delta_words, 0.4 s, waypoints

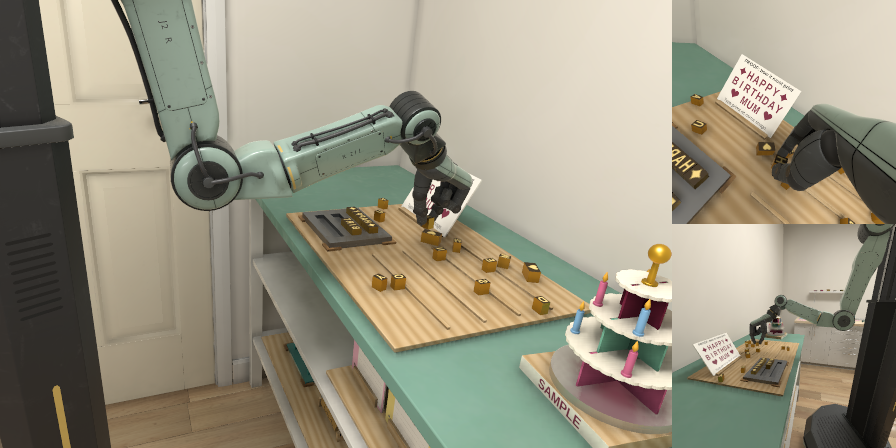R 212 358 954, -8 98 20, 84 -4 53, 3, tips 20 40 148, 22 70 150, 8 54 76, -13 52 68. Base. Camera 452, 2 38 93, 100 -6 0

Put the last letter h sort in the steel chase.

R left 69 down 1 away 51 ccw 32 close 3t501509497i501491497m500499501r500500500 B500500500
